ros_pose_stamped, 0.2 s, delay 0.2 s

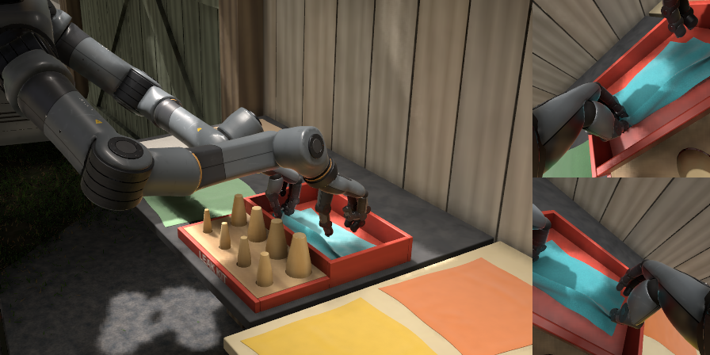R 625 -316 75, 2 1 -100, 98 22 2, 35, tips 17 21 123, 26 73 125, 6 73 124, -13 41 67. L 560 -143 33, -9 0 -100, -97 -23 9, 0, tips 18 -41 122, 24 -56 125, 6 -53 125, -14 -43 56. Base. Camera 113 -1460 722, 27 87 -40, 95 -30 0
right_pose: {position: {x: 0.6254, y: -0.3159, z: 0.0751}, orientation: {x: 0.626, y: 0.780, z: 0.007, w: 0.004}}
right_gripper: {position: 0.0354}
right_thumb: {thumb_x: 0.0167, thumb_y: 0.0210, thumb_z: 0.1233}
right_index: {index_x: 0.0259, index_y: 0.0729, index_z: 0.1246}
right_middle: {middle_x: 0.0056, middle_y: 0.0729, middle_z: 0.1243}
right_ring: {ring_x: -0.0131, ring_y: 0.0406, ring_z: 0.0669}
left_pose: {position: {x: 0.5604, y: -0.1433, z: 0.0332}, orientation: {x: 0.784, y: -0.619, z: -0.035, w: 0.029}}
left_gripper: {position: 0.0000}
left_thumb: {thumb_x: 0.0176, thumb_y: -0.0413, thumb_z: 0.1222}
left_index: {index_x: 0.0243, index_y: -0.0564, index_z: 0.1250}
left_middle: {middle_x: 0.0056, middle_y: -0.0532, middle_z: 0.1246}
left_ring: {ring_x: -0.0136, ring_y: -0.0428, ring_z: 0.0562}
base: {forward: 0.0000, left: 0.0000, turn_left: 0.000}

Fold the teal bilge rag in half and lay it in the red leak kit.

right_pose: {position: {x: 0.6212, y: -0.3237, z: 0.0615}, orientation: {x: 0.641, y: 0.768, z: 0.011, w: 0.006}}
right_gripper: {position: 0.0340}
right_thumb: {thumb_x: 0.0170, thumb_y: 0.0214, thumb_z: 0.1231}
right_index: {index_x: 0.0259, index_y: 0.0719, index_z: 0.1246}
right_middle: {middle_x: 0.0056, middle_y: 0.0719, middle_z: 0.1243}
right_ring: {ring_x: -0.0131, ring_y: 0.0396, ring_z: 0.0669}
left_pose: {position: {x: 0.5604, y: -0.1433, z: 0.0330}, orientation: {x: 0.784, y: -0.619, z: -0.035, w: 0.029}}
left_thumb: {thumb_x: 0.0187, thumb_y: -0.0556, thumb_z: 0.1163}
left_index: {index_x: 0.0234, index_y: -0.0470, index_z: 0.1210}
left_middle: {middle_x: 0.0056, middle_y: -0.0442, middle_z: 0.1205}
left_ring: {ring_x: -0.0135, ring_y: -0.0428, ring_z: 0.0561}
